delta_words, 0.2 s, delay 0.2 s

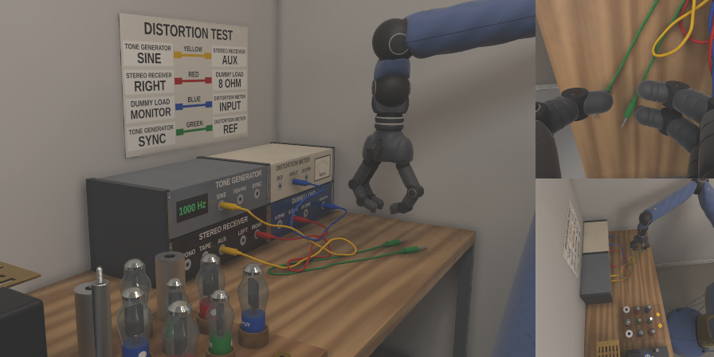R 255 301 1179, 0 100 2, -76 -1 65, 24, tips 0 -24 159, 15 22 160, -15 23 159. Base. Camera 403, 0 19 98, 100 0 0

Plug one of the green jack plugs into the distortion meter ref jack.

R right 64 down 10 away 18 cw 22 close 1t500500500i500500500m500500500 B500500500
